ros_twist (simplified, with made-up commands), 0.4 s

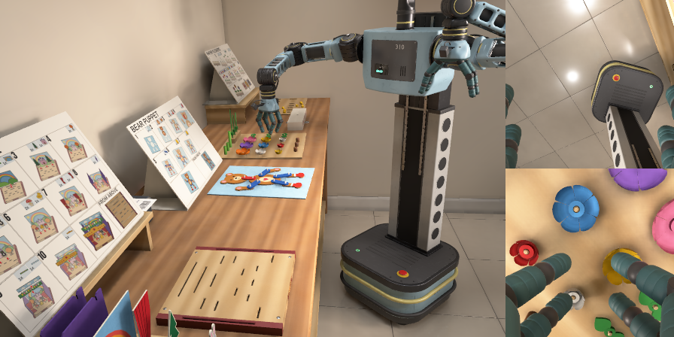R 427 -363 851, 1 0 -100, 11 -99 0, 30, tips 19 -22 131, 19 24 131, -19 24 131, -19 -22 131. L 342 355 1086, 0 0 -100, 25 -97 0, 112, tips 19 66 131, 19 -66 131, -19 -66 131, -19 66 131. Base. Camera 1450 981 1343, -53 -77 -37, -81 59 -7

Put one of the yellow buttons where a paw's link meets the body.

right_twist: {linear: {x: -0.223, y: -0.187, z: 0.001}, angular: {x: 0.01, y: 0.00, z: -0.36}}
right_gripper: {position: 0.015}
right_thumb: {thumb_x: 0.000, thumb_y: 0.010, thumb_z: -0.002}
right_index: {index_x: 0.000, index_y: -0.013, index_z: -0.004}
right_middle: {middle_x: 0.000, middle_y: -0.011, middle_z: -0.004}
right_ring: {ring_x: 0.000, ring_y: 0.010, ring_z: -0.004}
left_twist: {linear: {x: 0.000, y: -0.001, z: 0.000}, angular: {x: 0.00, y: 0.00, z: 0.00}}
left_gripper: {position: 0.112}
left_thumb: {thumb_x: 0.000, thumb_y: 0.000, thumb_z: 0.000}
left_index: {index_x: 0.000, index_y: 0.000, index_z: 0.000}
left_middle: {middle_x: 0.000, middle_y: 0.000, middle_z: 0.000}
left_ring: {ring_x: 0.000, ring_y: 0.000, ring_z: 0.000}
cmd_vel: {linear: {x: 0.000, y: 0.000}, angular: {z: 0.000}}
